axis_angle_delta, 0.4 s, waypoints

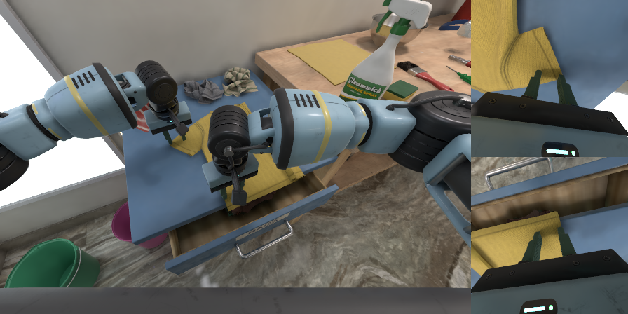R 430 10 142, 0 0 -100, -41 91 0, 33. L 614 188 147, 15 7 -99, -42 91 0, 32. Base. Head 0 52. Camera 207 0 569, 62 0 -79, 0 -100 0

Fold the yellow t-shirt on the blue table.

right position: 0.0 0.0 -0.7; gripper: 3.0
left position: 0.1 0.0 -0.7; rotation: -0.05 -0.62 -0.78 0.1
